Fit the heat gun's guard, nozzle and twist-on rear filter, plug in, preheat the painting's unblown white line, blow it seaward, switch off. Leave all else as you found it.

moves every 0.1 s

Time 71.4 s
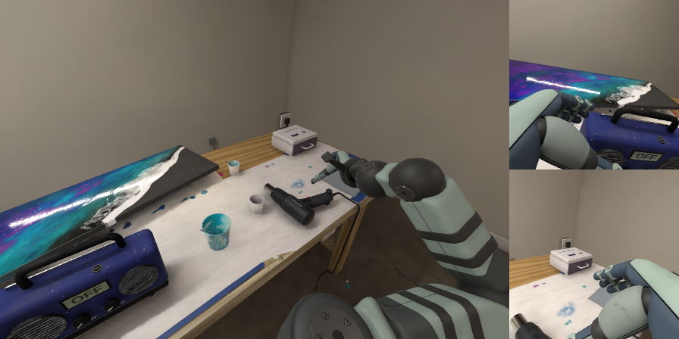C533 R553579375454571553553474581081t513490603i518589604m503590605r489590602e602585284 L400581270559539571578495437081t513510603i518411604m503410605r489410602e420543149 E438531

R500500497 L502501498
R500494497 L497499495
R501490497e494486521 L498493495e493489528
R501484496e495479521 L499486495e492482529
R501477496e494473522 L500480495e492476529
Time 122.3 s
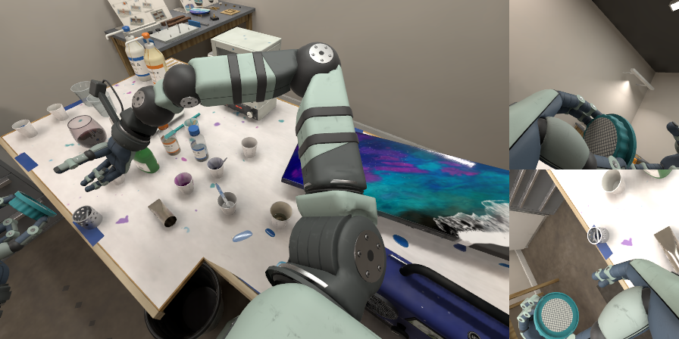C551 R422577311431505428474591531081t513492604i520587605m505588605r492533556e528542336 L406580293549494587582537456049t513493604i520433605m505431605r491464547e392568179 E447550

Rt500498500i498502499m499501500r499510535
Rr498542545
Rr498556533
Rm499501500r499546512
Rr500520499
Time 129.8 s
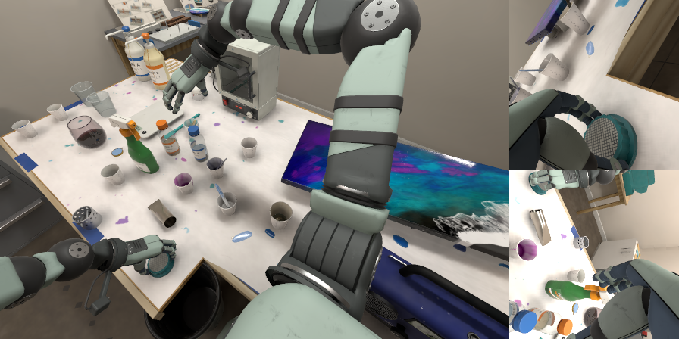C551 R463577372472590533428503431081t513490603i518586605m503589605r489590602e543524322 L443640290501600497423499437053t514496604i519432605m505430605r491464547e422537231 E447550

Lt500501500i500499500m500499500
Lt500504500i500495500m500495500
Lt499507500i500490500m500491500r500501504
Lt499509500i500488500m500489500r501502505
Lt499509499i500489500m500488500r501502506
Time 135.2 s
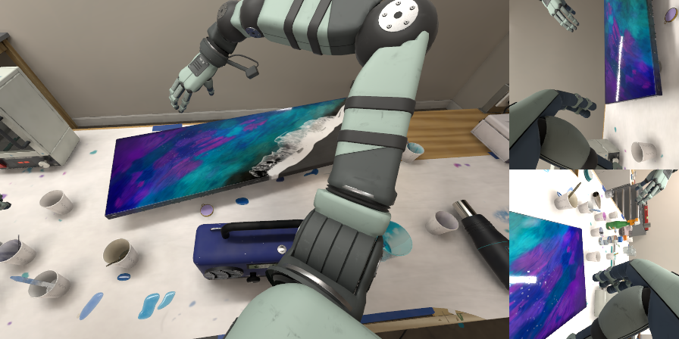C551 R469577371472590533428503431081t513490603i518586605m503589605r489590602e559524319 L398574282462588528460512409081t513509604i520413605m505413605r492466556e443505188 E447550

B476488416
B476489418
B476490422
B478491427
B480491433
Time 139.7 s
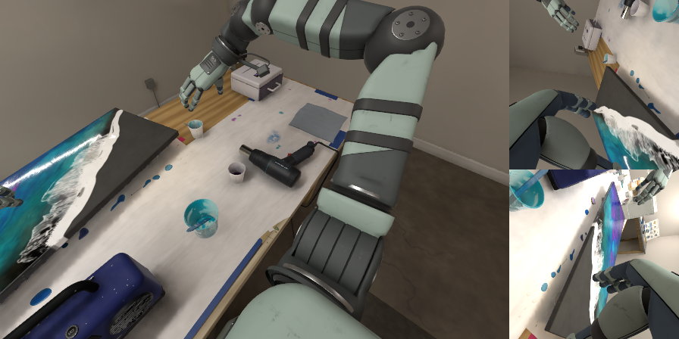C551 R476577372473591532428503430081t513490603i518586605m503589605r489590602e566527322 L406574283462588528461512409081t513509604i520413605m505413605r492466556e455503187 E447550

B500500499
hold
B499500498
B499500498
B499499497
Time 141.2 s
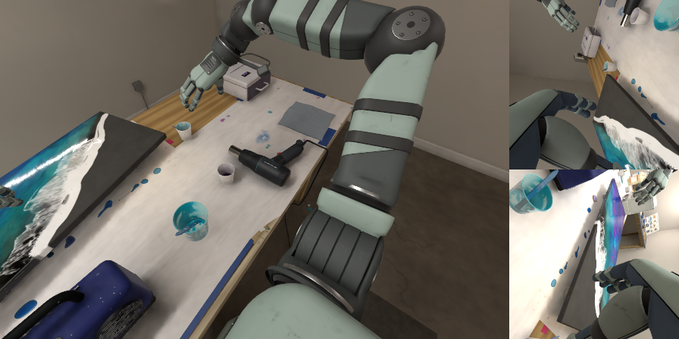C551 R476577372473591532428503430081t513490603i518586605m503589605r489590602e567527322 L406574283462588528461512409081t513509604i520413605m505413605r492466556e455503187 E447550

B498499491
B497498491
B497498491
B497498491
B497499491
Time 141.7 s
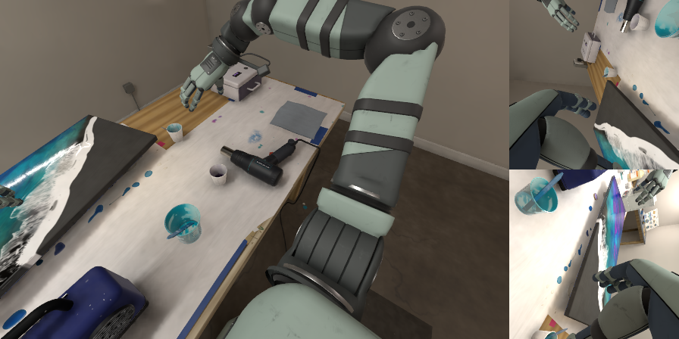C551 R476577372473591532428503430081t513490603i518586605m503589605r489590602e566527322 L406574283462588528461512409081t513509604i520413605m505413605r492466556e455503187 E447550

B497499491
B498499491
B498498491
B497498491
B497499491
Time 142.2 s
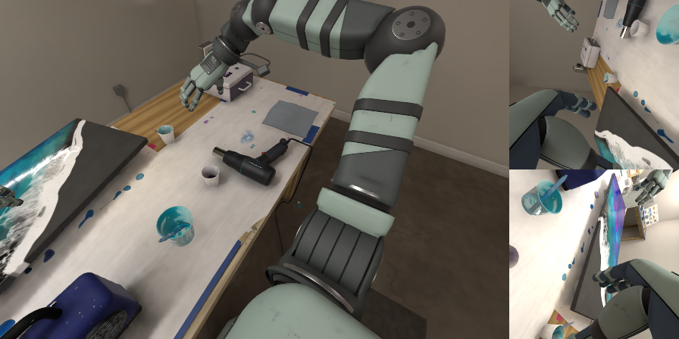C551 R476577372473591532428503430081t513490603i518586605m503589605r489590602e567527322 L406574283462588528461512409081t513509604i520413605m505413605r492466556e456503187 E447550

R506475496504501506500 B497499491
R505474495 B498499492
B498498492
B498499492
B498499493
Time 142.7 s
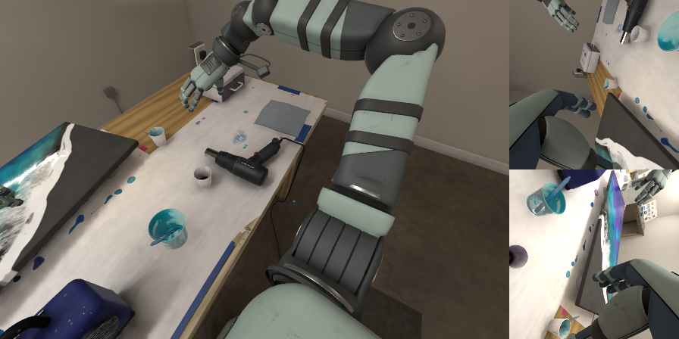C551 R476577372473591532428503431081t513490603i518586605m503589605r489590602e567527323 L406574283462588528461512409081t513509604i520413605m505413605r492466556e455503187 E447550

B498499494
B498499494
B498499494
B499499495
B499499496
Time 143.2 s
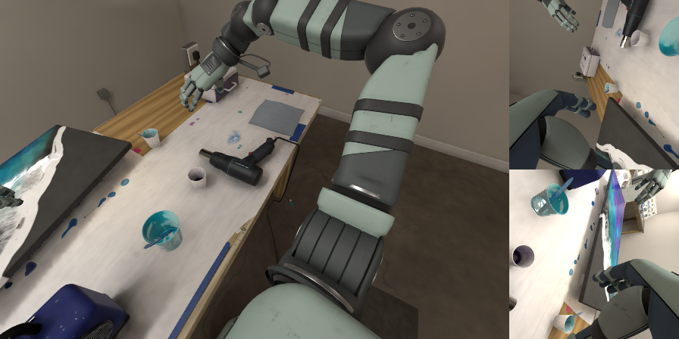C551 R476577372473591532428503431081t513490603i518586605m503589605r489590602e567527323 L406574283462588528461512409081t513509604i520413605m505413605r492466556e455503187 E447550

B499499496
B499500497
B499500498
B499500498
hold
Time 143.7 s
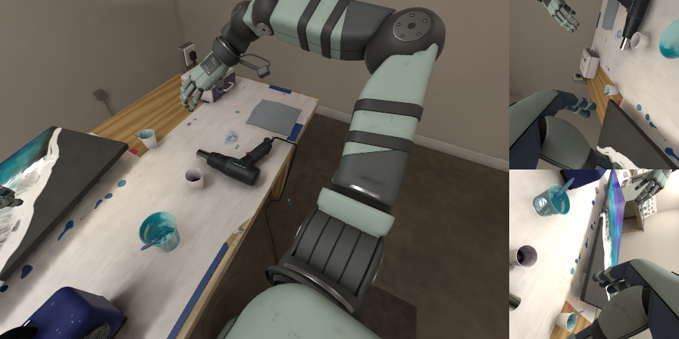C551 R476577372473591532428503431081t513490603i518586605m503589605r489590602e567527323 L406574283462588528461512409081t513509604i520413605m505413605r492466556e455503187 E447550

hold
hold
hold
R508492493501496500500e460491506
R512510490497492496500
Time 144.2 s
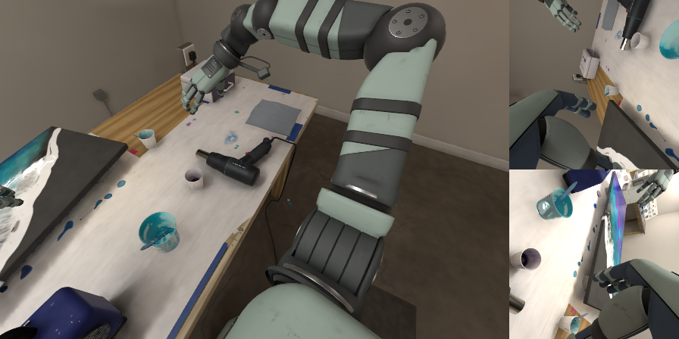C551 R477581372475593528431503428081t513490603i518586605m503589605r489590602e566526322 L406574283462588528461512409081t513509604i520413605m505413605r492466556e455503187 E447550

R514521489495490493500
R513524489494490493500
R513525488494489493500
R512526486494489493500
R511527485494489493500
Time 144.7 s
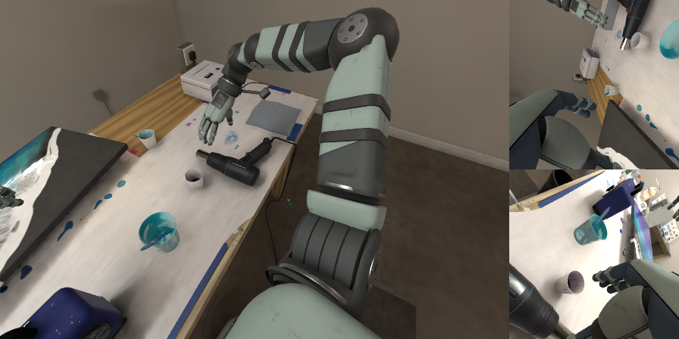C551 R484603368489599510445503417081t513490603i518586605m503589605r489590602e555528327 L406574283462588528461512409081t513509604i520413605m505413605r492466556e455503187 E447550

R510527484493489492500
R510524483493490493500
R508518483494491495500
R505507485496494497500
R502497486
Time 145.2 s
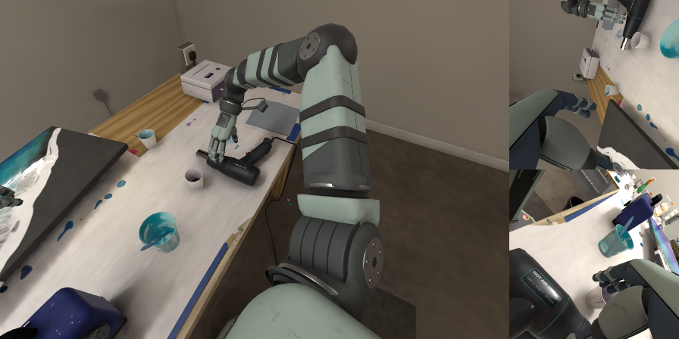C551 R488617366500600500454500411081t513490603i518586605m503589605r489590602e545534332 L406574283462588528461512409081t513509604i520413605m505413605r492466556e456503186 E447550

hold
R501490486500497502500
hold
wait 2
R500490486
R501501486
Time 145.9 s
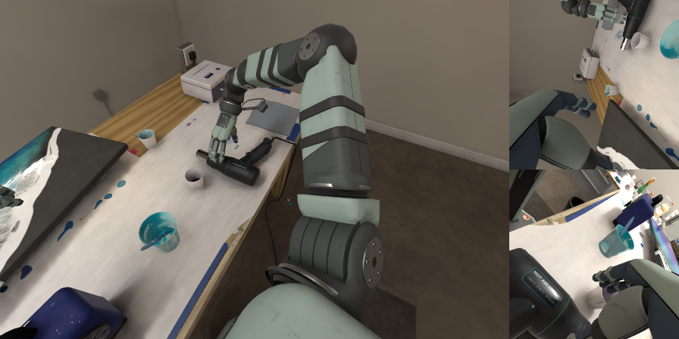C551 R488617366500600500454500411081t513490603i518586605m503589605r489590602e545534332 L406574283462588528461512409081t513509604i520413605m505413605r492466556e455503187 E447550

R503520487
R504534487499497501500
R503534487
R502528487499498500500
R502521486
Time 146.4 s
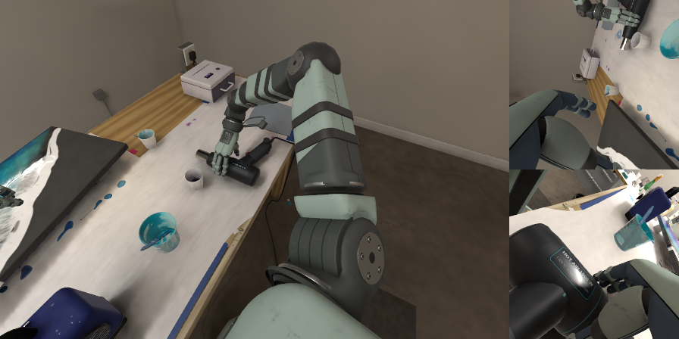C551 R489634366500600500455500411081t513490603i518586605m503589605r489590602e541543336 L406574283462588528461512409081t513509604i520413605m505413605r492466556e455503186 E447550

R502513486498498500500
hold
Ri500502499
R502496486
hold
Rt500503501i500499500m500497500r500497500
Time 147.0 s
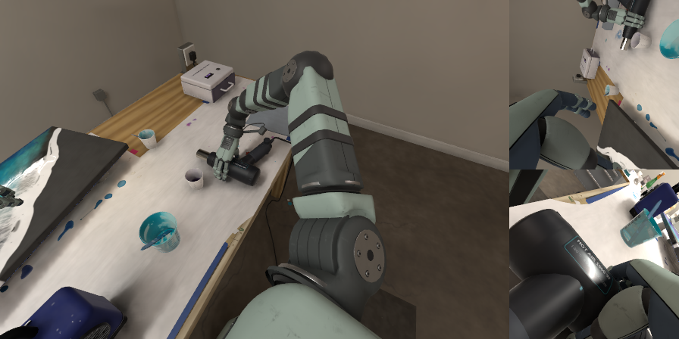C551 R489639366500600500455500411081t513490603i518588604m503589605r489590602e540546338 L406574283462588528461512409081t513509604i520413605m505413605r492466556e456503187 E447550

Rt500504501m500495500r500495500
Rt500504501r500495500
Rt500505501m500495500r500495500
Rt500506500m500495500r500495500
Ri500501500m500495500r500495500
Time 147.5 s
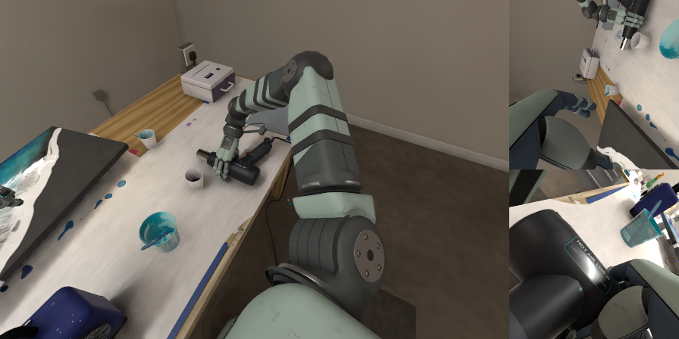C551 R489639366500600500455500411074t513498605i517587605m503582605r490581602e540546338 L406574283462588528461512409081t513509604i520413605m505413605r492466556e456503187 E447550

Rt500503500m500495500r500495500
Rt500504500m500495500r500495500
Rt500505500m500495500r500495500
Rt500504500m500495500r500495500
Rt500504500m500495500r500495500
Rt500504500m500501500r500501500
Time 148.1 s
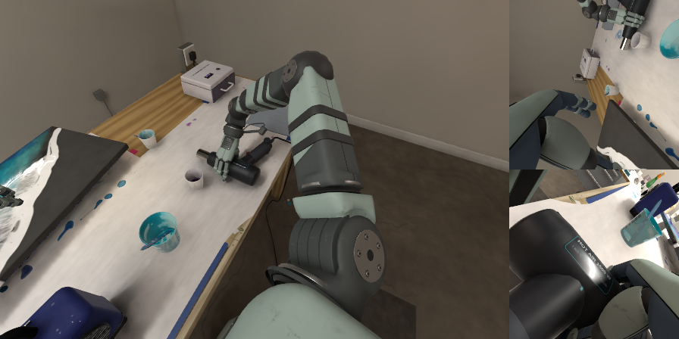C551 R489639366500600500455500411066t513504605i517589604m503576606r489575602e540546338 L406574283462588528461512409081t513509604i520413605m505413605r492466556e456503187 E447550

Rt500501500m500500499
Rt501520499i500489503m500494499
Rt502538492i500477504m500486498r500497500
Rt504550483i499468503m500482497r500494500
Rt504550482r500496500
Ri499473502m501486497r500503500
